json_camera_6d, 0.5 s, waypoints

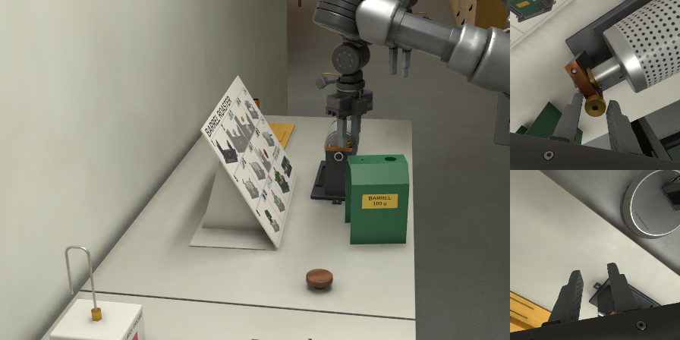R 405 -276 2002, 3 93 38, 61 28 -74, 31. L 229 -72 1742, 2 93 38, 82 -23 53, 30. Base. Camera 754, -3 -93 -38
{"right": {"position": [0.405, -0.276, 2.002], "rotation": [0.793, -0.250, 0.556, 0.609, 0.282, -0.741], "gripper": 0.031}, "left": {"position": [0.229, -0.072, 1.742], "rotation": [-0.578, -0.298, 0.760, 0.816, -0.234, 0.528], "gripper": 0.030}, "base": [0.000, 0.000, 0.000]}

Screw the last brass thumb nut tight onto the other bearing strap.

{"right": {"position": [0.405, -0.276, 2.002], "rotation": [0.792, -0.249, 0.557, 0.609, 0.283, -0.741], "gripper": 0.031}, "left": {"position": [0.229, -0.072, 1.742], "rotation": [-0.331, -0.351, 0.876, 0.943, -0.144, 0.299], "gripper": 0.019}, "base": [0.000, 0.000, 0.000]}
